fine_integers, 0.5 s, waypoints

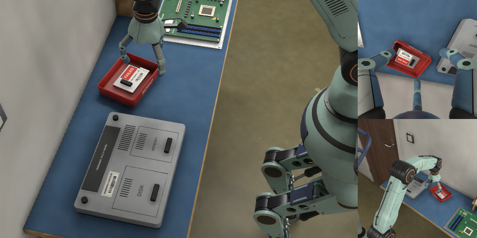R 506 68 142, 1 -1 -100, 20 98 0, 102, tips 0 -59 147, 51 30 147, -51 30 147. Base. Camera 182 904 1052, 17 -58 -80, -96 -27 0
50614,6817,14245,3222,31163,-68,10249,0,-5915,14667,5112,2992,14709,-5144,2959,14676,0,0,0

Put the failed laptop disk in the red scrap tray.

49450,6762,14507,3236,31256,-98,10304,0,-5903,14645,5087,3006,14619,-5188,2997,14696,4,0,0
